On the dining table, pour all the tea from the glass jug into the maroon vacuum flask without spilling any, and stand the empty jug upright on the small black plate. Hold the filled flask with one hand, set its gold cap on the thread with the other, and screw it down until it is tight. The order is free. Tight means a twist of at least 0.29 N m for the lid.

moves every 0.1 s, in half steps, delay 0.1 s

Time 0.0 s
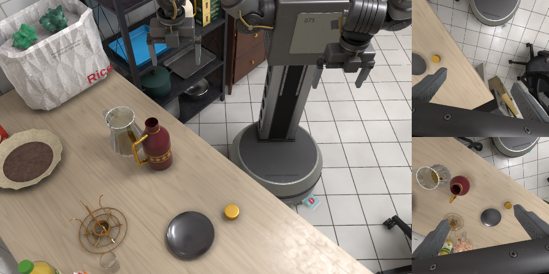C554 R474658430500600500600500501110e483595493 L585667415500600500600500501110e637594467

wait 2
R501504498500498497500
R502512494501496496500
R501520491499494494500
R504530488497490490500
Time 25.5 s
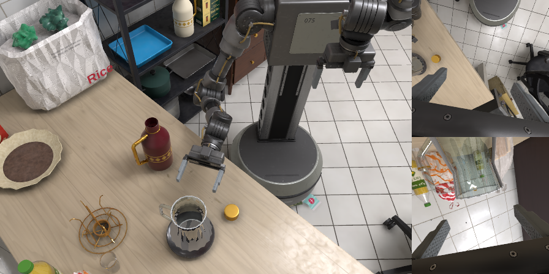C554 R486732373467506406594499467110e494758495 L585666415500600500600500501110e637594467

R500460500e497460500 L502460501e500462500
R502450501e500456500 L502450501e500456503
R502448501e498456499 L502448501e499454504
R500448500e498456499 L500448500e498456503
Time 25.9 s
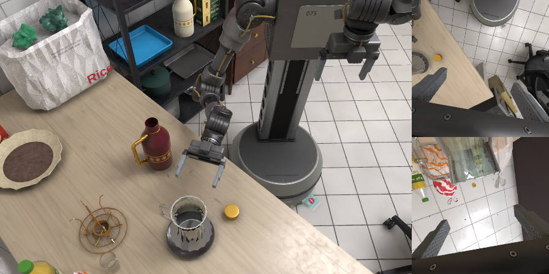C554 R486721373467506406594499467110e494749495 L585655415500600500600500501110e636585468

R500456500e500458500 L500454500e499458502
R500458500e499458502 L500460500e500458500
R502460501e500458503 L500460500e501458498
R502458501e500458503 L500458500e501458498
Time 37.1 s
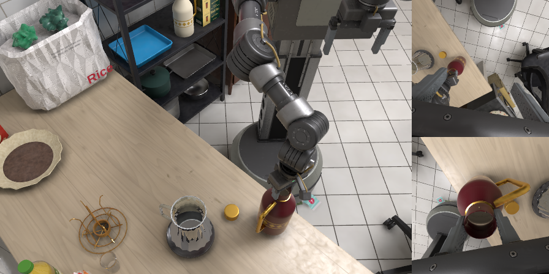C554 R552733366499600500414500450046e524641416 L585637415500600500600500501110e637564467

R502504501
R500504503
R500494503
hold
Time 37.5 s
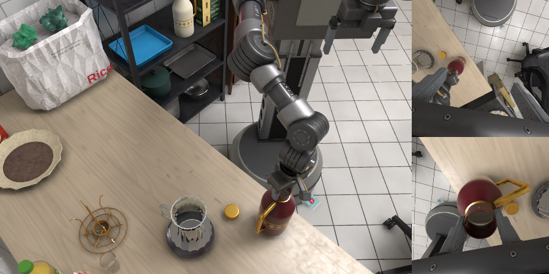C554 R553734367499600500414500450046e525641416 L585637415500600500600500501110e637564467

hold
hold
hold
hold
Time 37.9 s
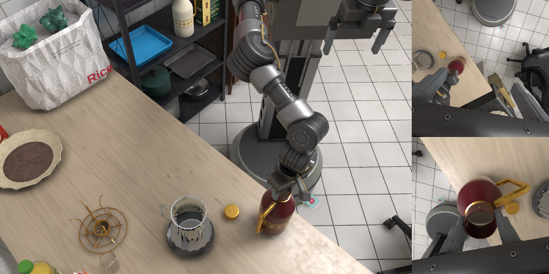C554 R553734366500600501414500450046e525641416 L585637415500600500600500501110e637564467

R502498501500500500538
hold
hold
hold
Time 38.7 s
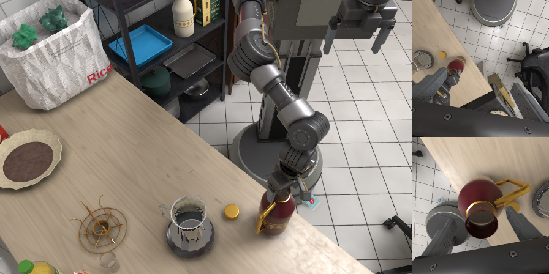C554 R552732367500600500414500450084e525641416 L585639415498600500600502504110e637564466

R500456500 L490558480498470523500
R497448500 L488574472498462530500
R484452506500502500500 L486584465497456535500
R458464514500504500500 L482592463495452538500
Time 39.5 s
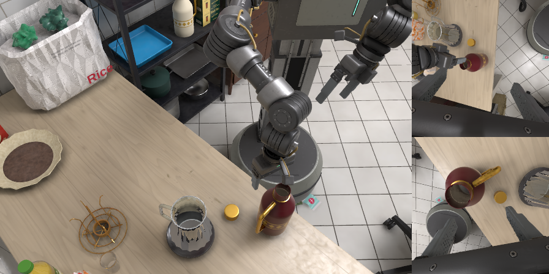C554 R534721373500600499410499456084e505632421 L578675401454587481564547560110e663587436

R433532518500508500500 L485596462511458547500e552610434
R441550514501508498500 L486596461514458549500e550622440
R451564510501506498500 L485594462514460549500
R459572505500506500500 L485594462516460550500
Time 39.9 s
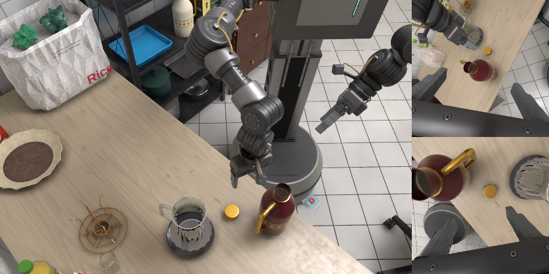C554 R524731375501600499408500460084e495637424 L575692394436572474530555577110e674612423

R470576501 L485594462518464550500
R477578498500504500500 L486594461522466552500
R483576500500504500500 L488594462523472553500
R486574500 L488594462525476555500
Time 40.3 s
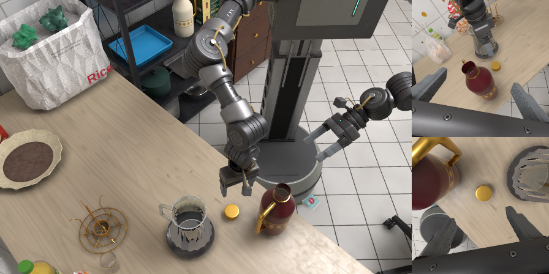C554 R518749375500600500407500463084e495648424 L571714385419547465487543589110e682647419

R491568499499502502500 L488590465527480556500e506666526
R494562498 L489586467525484555500
R496556499500502500500 L489580470523486551500
R500548497 L491570471520486544500
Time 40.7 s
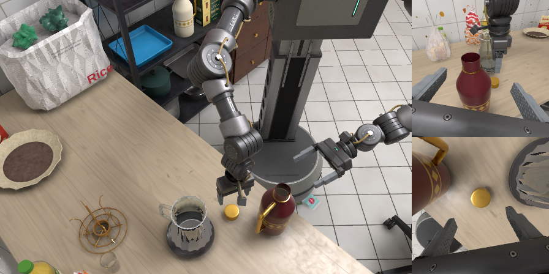C554 R517762375500600500407500464084e498658424 L569732378410522461464516592110e681679426

R500540497 L492560477518488537500
R501532498 L496546482512490531500
R500524500 L495530489508494520500
L499514494
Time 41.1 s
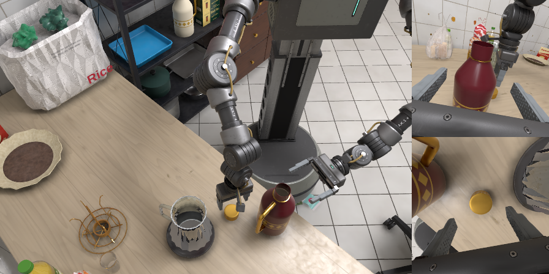C554 R517768374500600500407500464084e502663423 L568740375410510458457501590110e673697434

hold
hold
R500500500500502500500
hold
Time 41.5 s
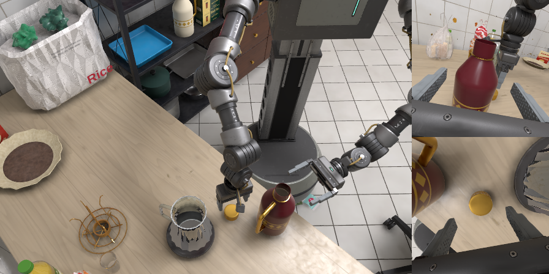C554 R517768374500600500406500465084e502663423 L568740374410509457457500590110e673698434

hold
R502518501 L480502490
R502540501 L461504479500500503500
R500556503 L444506472
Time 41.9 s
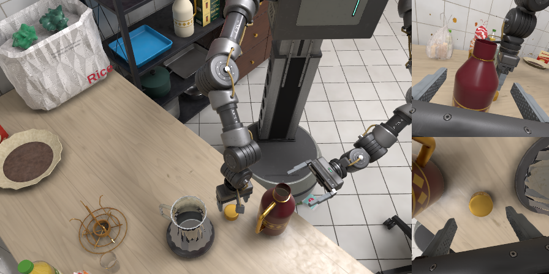C554 R517773374500600500406500465084e504667423 L563741372410508458457500590110e668699434

R499560502 L439508469500500500500
R502558501 L438504470
R500550500500500500488 L446504476
R502540501 L460502481
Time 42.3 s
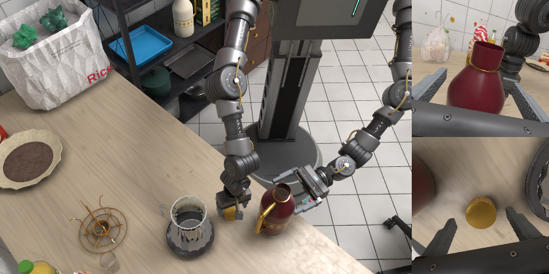C554 R517784374500600500406500465084e512677424 L552742366410508458458500591110e649700437

R500530500 L470502486
R500518500 L484502491
hold
hold
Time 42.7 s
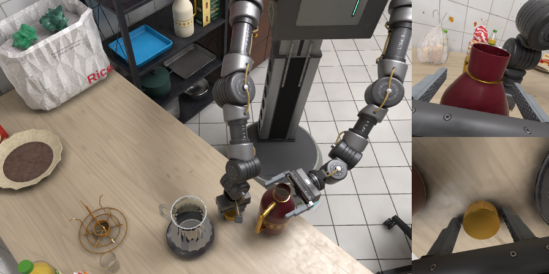C554 R517788374500600500406500465072e516681425 L548742364410508458457500591110e640700439

R502498501499500502460 L502498501500500500460
R500498500499500502460 L500498500500500500460
R500500500500500500460 L500500500500500500460
R500500500500500500490 L500500500500500500460
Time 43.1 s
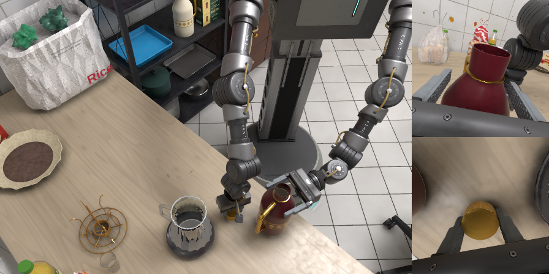C554 R517788375500600500406500465052e515681425 L548741364410507458457500590082e640700439

R500500500500500500490 L502502501500500500490
R500500497500500500490 L503514502501500498460
L502518501502500497490
R500502497 L502516501504500498490
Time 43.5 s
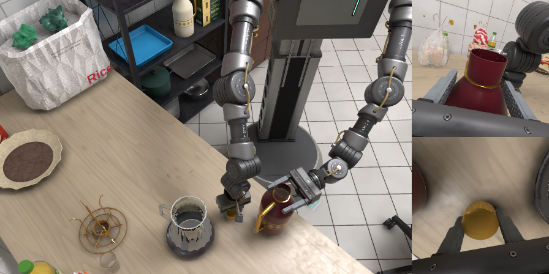C554 R517788375500600500406500465052e516681425 L548740364410506457457501590078e640700439

L502516501504500498490
L502518501503500495490
L502518501503500495490
L502518501504500498490
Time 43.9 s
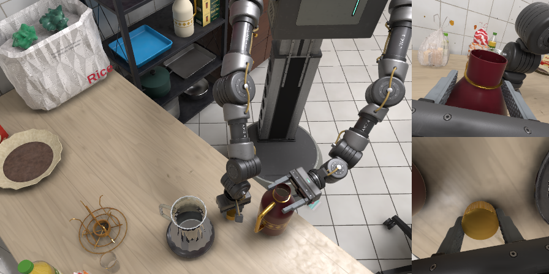C554 R517788375500600500406500465052e516681425 L548740364410507457457501590076e641700439

hold
hold
L502518501503502495500
hold
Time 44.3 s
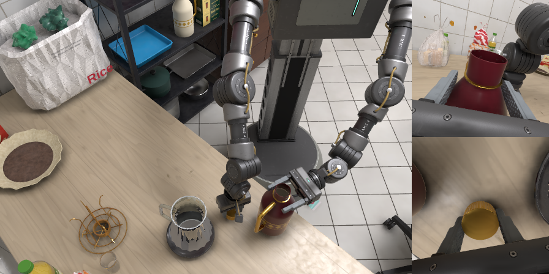C554 R517788375500600500406500465052e516681425 L548740364410506457457500590076e640700439

hold
R498504496
hold
hold
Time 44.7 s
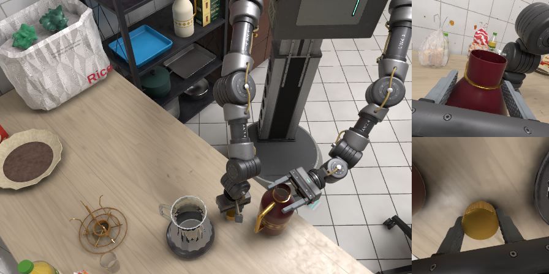C554 R517788374500600500406500465052e516682425 L548740364410506457457501590076e641700439

hold
R500474497
R501444498501498498500
R498416499
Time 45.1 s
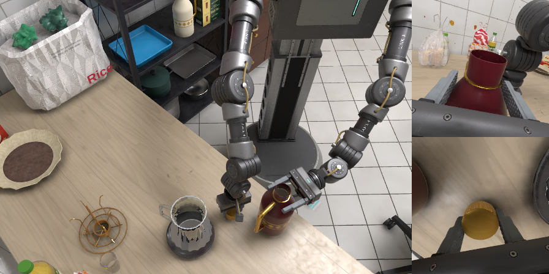C554 R517780374500600499407500464052e511676424 L548740364410506457457501590076e641700439

R499404502501496498500
R498390499502494501500e447406494
R501382498502490501500e458400497
R507380497503478500500e471406496
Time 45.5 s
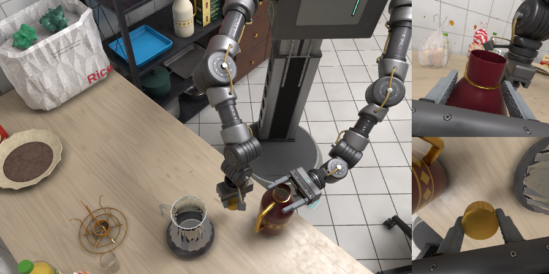C554 R517757375500600499409499458052e499657423 L548740364410506457457501590076e640700439

R513380495503464500500
R520388492503450500500
R524396490503440500500
R525402489503436500500
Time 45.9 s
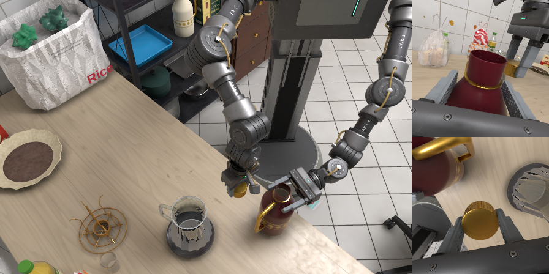C554 R521736374500600500426500432052e497639423 L548740364410506457457501590076e641700439

R528406488500434500500
R537424487500436500500
R542446486502436501500
R554468482502436501500
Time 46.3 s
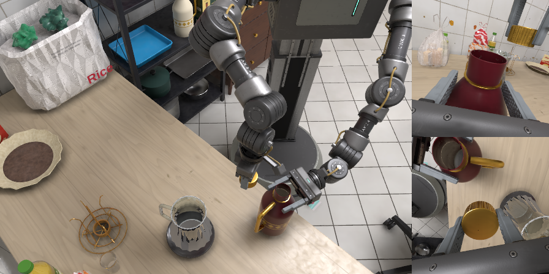C554 R528720372500600500465500406052e503626423 L548740364410506457457501590075e641700439

R563484481500436500500e552490486
R564494482501436498500e555498485
R564496482501436498500e561494487
R562500483500438500500e561492490
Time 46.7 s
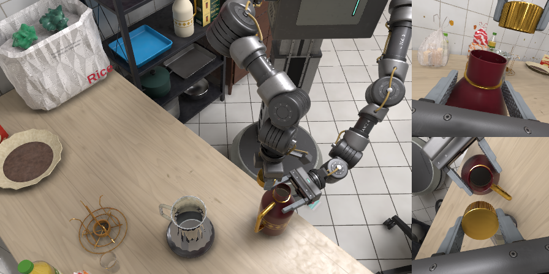C554 R542717369500600500511500401052e515624420 L548740364410506457457501590075e640700439

R559504483500442500500e557498492
R545516485500450500500
R527528490500458500500
R513536495500468500500
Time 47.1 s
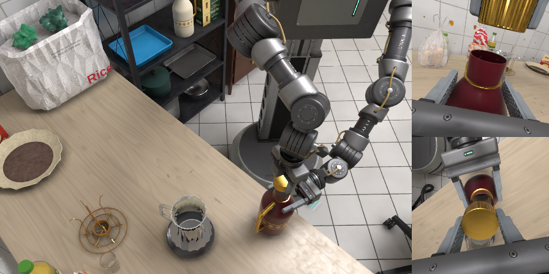C554 R551719366500600500547500412052e525625418 L548740364410506457457501590075e641700439

R505536496498476499500
R501524496498486499500
hold
hold
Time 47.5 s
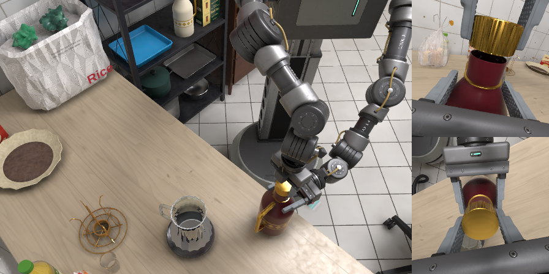C554 R552724366500600499557500418052e526628417 L548740364410506457457501590075e641700439

hold
R500504497503500500500
R500510497
R500514497
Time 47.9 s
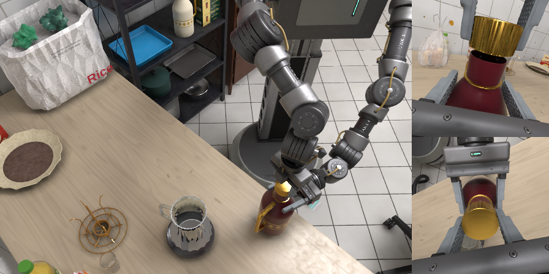C554 R552725366500600501557500418052e527628417 L548740364410506457457501590075e641700439

R500514497
R498514496
R498514496
R500512497
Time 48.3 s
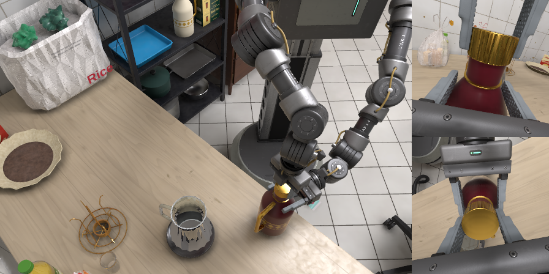C554 R552727366500600501557500418052e527630417 L548740364410506457457501590075e641700439

R500512497
R498514499
R498514499
R500514497
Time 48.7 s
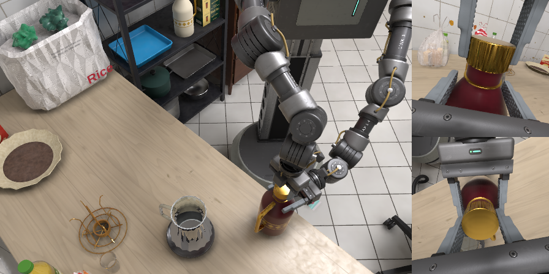C554 R552730366500600500557500418052e527632417 L548740364410506457457501590075e641700439

R500514497
R500514497501500498500
R500512497
R500512497
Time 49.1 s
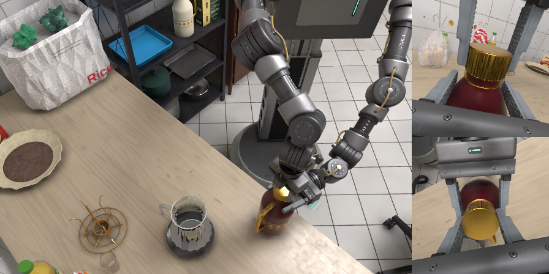C554 R552732366501600501557500418052e527634416 L548740364410506457457501590075e641700439

R500512497
R500502497 L500502497500500500500
hold
L500508497501500498490
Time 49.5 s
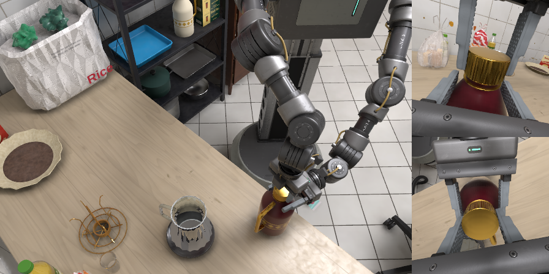C554 R552732366501600501557500418052e527634417 L548739364410505457457501590071e641700439

L501510498502500497490
L501510498501500498490
L501512498501500498490
R498502499502504501500 L500514497502500497490
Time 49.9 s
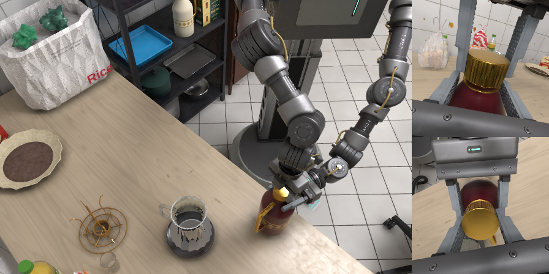C554 R552732366501600500557500418052e527634416 L548738364410505457457501590068e641700439

R498504499502524501500 L501514498502500497490
R498506499502552501500 L501516498
R498506499502578501500
R498508499502594501500
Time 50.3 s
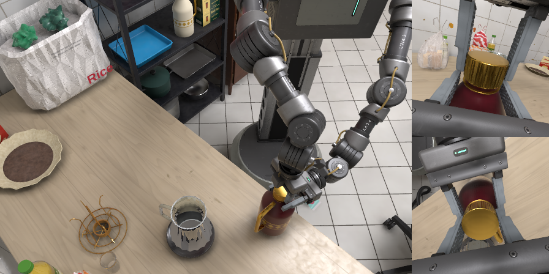C554 R552732366501600500527500404052e526636416 L548738364410505457457501590067e641700439

R498506499502602501500
R498506499503604500500
R498504499503606500500
R498504499504606501500
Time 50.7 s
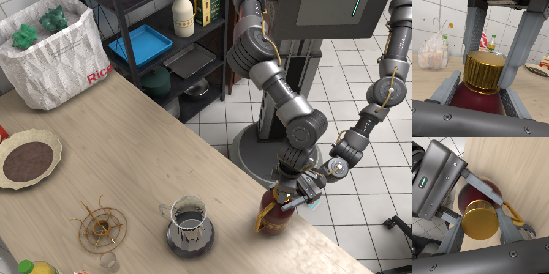C554 R552732366501600499447500415052e524640416 L548738364410504457457501590067e641700439

R498506499504604501500
R498506499503604500500
R498506499503604500500
R500504497503604500500
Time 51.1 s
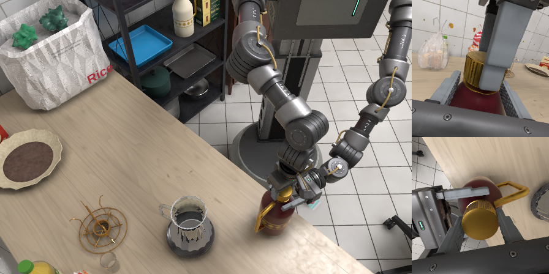C554 R552732366500600499406500465052e523645416 L548738364410504457457501590067e641700439

R500506497504604498500
R500506497504604498500
R500504497503604500500
R500504497503602500500
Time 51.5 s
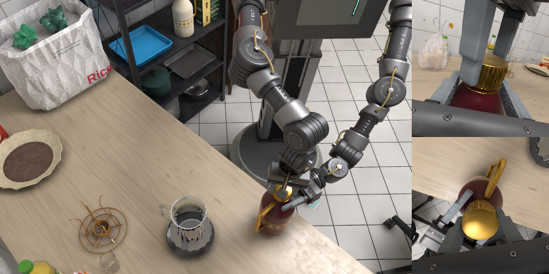C554 R552732366500600500408500538052e524649416 L548738364410504457457501590066e641700439

R500504497501602498500
R500504497501604498500
R500504497501604498500
R500504497501602498500
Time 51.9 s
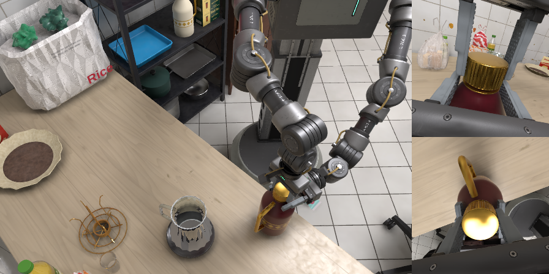C554 R553733366500600500458500591052e525652417 L548738364410504457457501590066e641700439

R500506497501600498500
R498506496501594498500
R498506496501582498500
R498506496501570498500
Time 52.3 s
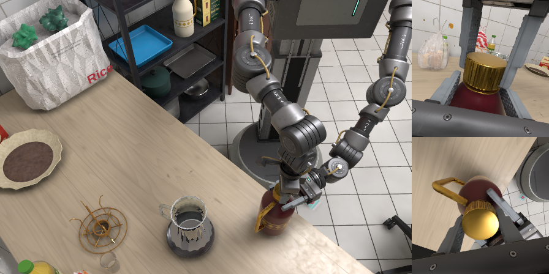C554 R553733366500600501523499597052e525653417 L548738364410504457457501590066e641700439

R497506498500558500500
R497506498500552500500
R497506498501546498500
R497506498500544500500
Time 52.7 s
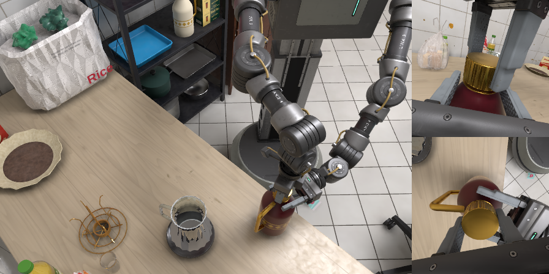C554 R553733366501600500558499581052e525653417 L548738364410504457457501590066e641700439

R497506498500544500500
R497506498500540500500
R498504499500530500500
R498504499500522500500
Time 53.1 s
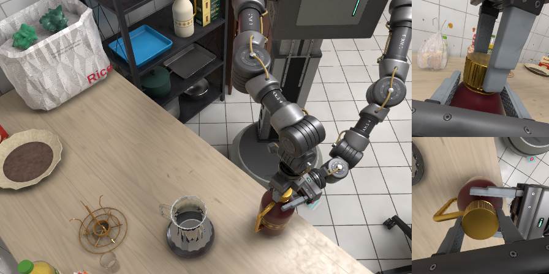C554 R552733366501600500577499564052e524653417 L548738364409504458458501591066e641700439

R500502497500492500500 L500502497500500500500
L500502497500498500490
L500506497501500498490
L501508498501500498490
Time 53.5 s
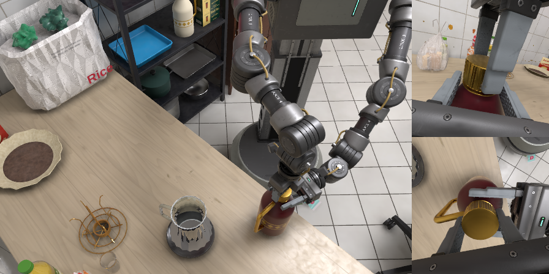C554 R552733366501600500576499565052e524653417 L547737364410503457458501591062e641700438

R501502498 L501510498501502498490
R500502497500502500500 L501512498502502497490
R500502497500510500500e498492499 L501514498502502497490
R501502498500514500500e496490499 L503516500502502497490
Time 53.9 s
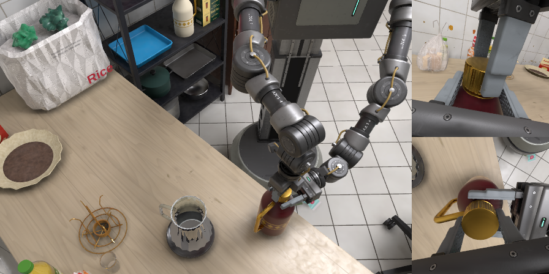C554 R552733366501600500578499563052e525652417 L547736364409503458458501591058e641699438

L503516500501500498490
L504518498502498497490
L504518498502498497500
hold
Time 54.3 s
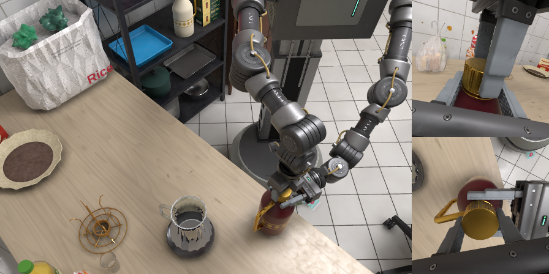C554 R552733366501600501579499561052e524652417 L547736364409503459459501591057e642699438

L500502497500500500500
hold
L501506498501500498490
L501508498501498498490
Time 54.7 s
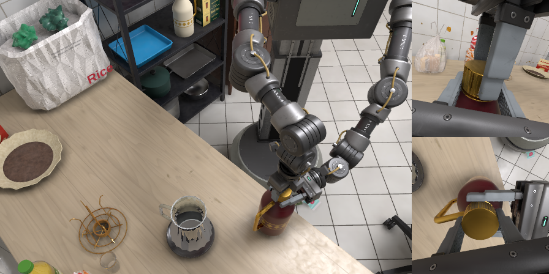C554 R552733366501600501580499560052e524652417 L547735364409502459459501591053e642699438

L500502497500500500490
L500502497500500500490
hold
hold
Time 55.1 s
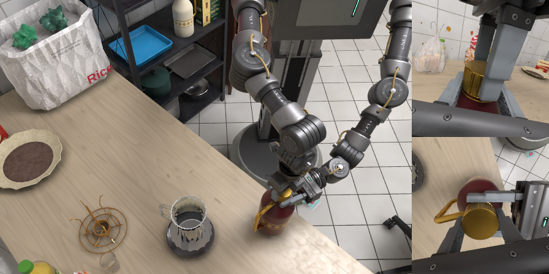C554 R552733366501600501580499560052e524652417 L547735364409502459459500591052e642699438

L500500500500500500500
hold
hold
hold
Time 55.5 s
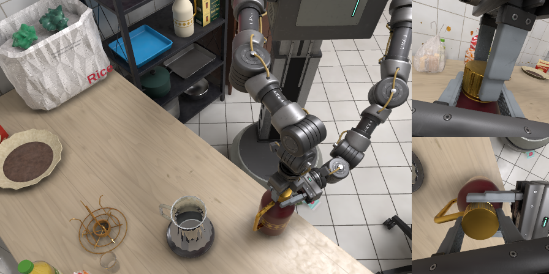C554 R552733366501600501580499560052e524651417 L547735364409502459459500591052e642699437

hold
L498500499500500500540
hold
hold
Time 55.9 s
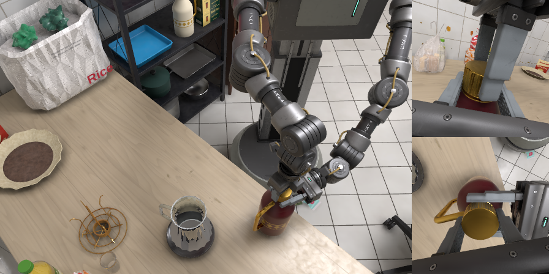C554 R552733366501600501580499560052e524652416 L547735364409502460460500591061e642699438

hold
hold
hold
L514508505501498496500
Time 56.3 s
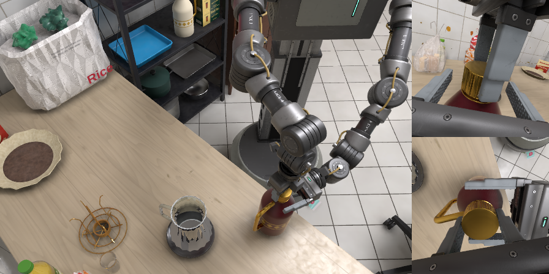C554 R552733366501600501580499560052e524652417 L547735364409502459459500591092e642699438

L542524517500496493500
L571526528
L586510537
R497496500 L588488538
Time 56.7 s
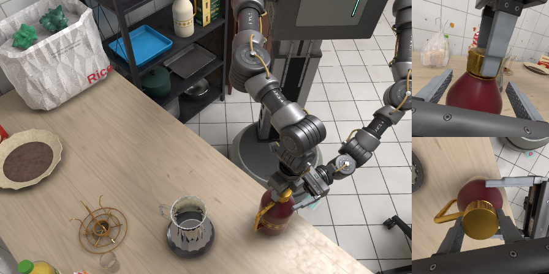C554 R552733366501600501580499560052e524652417 L559738369410505457457501590092e661699435

R485484507e473486503 L579474537
R471474516e452468502 L566470532
R456468527500498500500e433462511 L552470527
R445472539e421458515 L536478521
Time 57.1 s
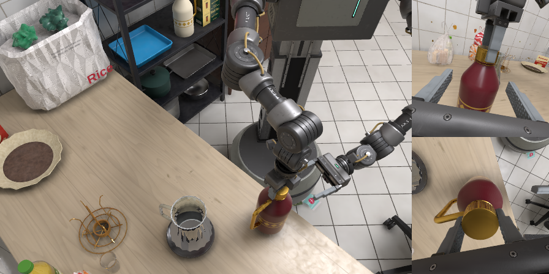C554 R547730369501600500580499560052e515647418 L574733376410505458458501591092e681695433

R434474544500498500500e413458522 L517486510e519492501
R425480550500498500500e409456531 Le503496500
R413484556e403452539
R410486561502498501500e410454544
